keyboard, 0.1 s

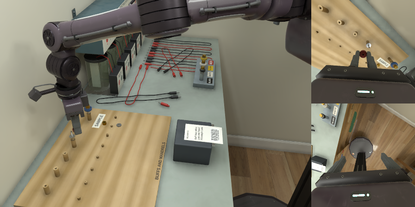R 483 313 972, 0 100 0, 93 0 36, 110. L -230 538 634, 1 100 0, -39 0 92, 22. Base. Camera 635, 1 58 82, 100 -1 0

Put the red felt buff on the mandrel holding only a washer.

L> a6 f2 w3 x22
